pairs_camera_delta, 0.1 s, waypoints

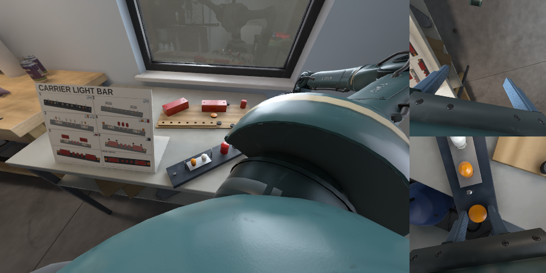R 373 -65 673, -18 75 64, -48 -63 60, 41. L -498 116 149, 0 70 72, -62 56 -55, 110. Base. Head -52 46. Camera 473, 0 -70 -72

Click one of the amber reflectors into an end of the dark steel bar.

R: position x=+0 y=+1 z=+0 rotation rx=+0.0 ry=+0.4 rz=-0.3 grip=+5 | L: position x=+0 y=+1 z=+1 | base forward=+0 left=+0 turn_left=+0.0 | head pan=+0.4 tilt=-0.1
